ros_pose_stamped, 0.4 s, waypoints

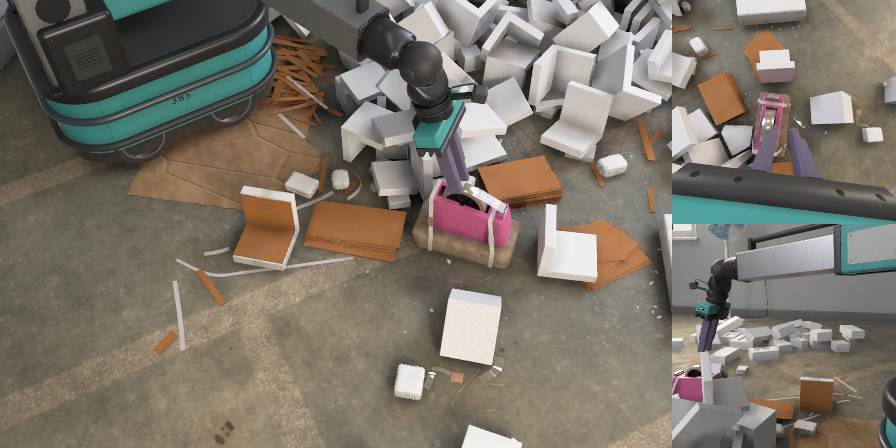R 345 -820 213, 19 -25 -95, -80 -59 0, 23. Camera -259 -1558 1257, 27 57 -78, 87 -49 -6
pose: {position: {x: 0.3447, y: -0.8195, z: 0.2132}, orientation: {x: 0.881, y: -0.445, z: 0.140, w: 0.070}}
gripper: {position: 0.0235}

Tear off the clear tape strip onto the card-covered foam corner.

pose: {position: {x: 0.2600, y: -0.7676, z: 0.2091}, orientation: {x: 0.887, y: -0.448, z: 0.102, w: 0.051}}
gripper: {position: 0.0000}
